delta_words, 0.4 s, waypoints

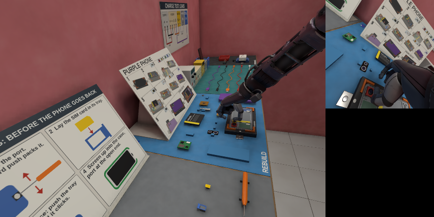R 204 360 563, 0 100 0, -80 0 60, 13, tips 14 20 92, 16 55 92, 5 36 61, -8 34 54, -18 33 48. Base. Camera 1201, -5 45 89, 99 12 0

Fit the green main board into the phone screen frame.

R left 67 up 3 near 30 cw 28 open 17t499489499i497513500m500500501r500500501l500499501 B500500500
